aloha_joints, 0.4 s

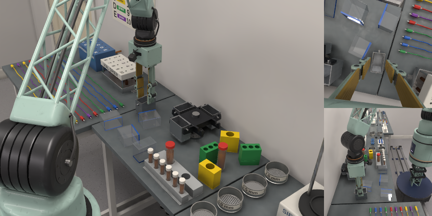R joints -42 51 96 1 33 34, 642 556 88, -1 1 -100, -12 99 1, 57. Torso joints 155. Camera -90 -620 913, 48 69 -54, 82 -57 1
[-0.733, 0.890, 1.680, 0.023, 0.568, 0.590, 0.32, 0.155]

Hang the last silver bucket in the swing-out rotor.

[-0.733, 0.889, 1.681, 0.023, 0.567, 0.590, 0.20, 0.155]
